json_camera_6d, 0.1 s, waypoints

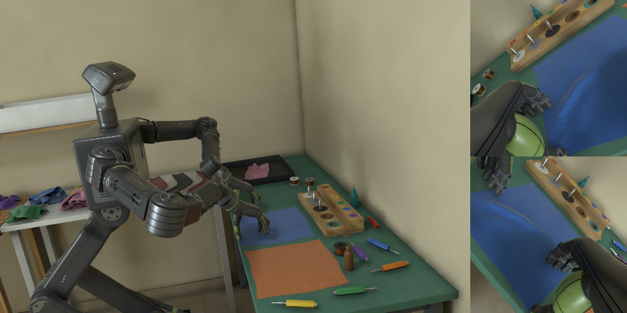R 51 257 1324, 12 94 31, 90 -23 37, 64, tips 14 7 124, 21 86 126, 4 86 125, -12 87 122, -28 89 109. L 43 203 1503, 15 96 25, -97 19 -16, 63, tips 14 -8 124, 22 -86 126, 4 -86 125, -13 -86 122, -28 -88 109. Base. Camera 663, -12 -95 -29
{"right": {"position": [0.051, 0.257, 1.324], "rotation": [-0.416, -0.235, 0.879, 0.902, -0.230, 0.365], "gripper": 0.064, "thumb": [0.014, 0.007, 0.124], "index": [0.021, 0.086, 0.126], "middle": [0.004, 0.086, 0.125], "ring": [-0.012, 0.087, 0.122], "little": [-0.028, 0.089, 0.109]}, "left": {"position": [0.043, 0.203, 1.503], "rotation": [0.196, 0.217, -0.956, -0.970, 0.188, -0.156], "gripper": 0.063, "thumb": [0.014, -0.008, 0.124], "index": [0.022, -0.086, 0.126], "middle": [0.004, -0.086, 0.125], "ring": [-0.013, -0.086, 0.122], "little": [-0.028, -0.088, 0.109]}, "base": [0.000, 0.000, 0.000]}

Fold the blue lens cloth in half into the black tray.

{"right": {"position": [0.051, 0.259, 1.325], "rotation": [-0.416, -0.235, 0.878, 0.902, -0.230, 0.366], "gripper": 0.064, "thumb": [0.015, 0.007, 0.124], "index": [0.022, 0.087, 0.126], "middle": [0.003, 0.086, 0.126], "ring": [-0.012, 0.087, 0.122], "little": [-0.028, 0.088, 0.109]}, "left": {"position": [0.043, 0.205, 1.504], "rotation": [0.194, 0.219, -0.956, -0.971, 0.185, -0.154], "gripper": 0.063, "thumb": [0.013, -0.007, 0.123], "index": [0.022, -0.086, 0.126], "middle": [0.004, -0.086, 0.125], "ring": [-0.013, -0.086, 0.122], "little": [-0.028, -0.088, 0.109]}, "base": [0.000, 0.000, 0.000]}
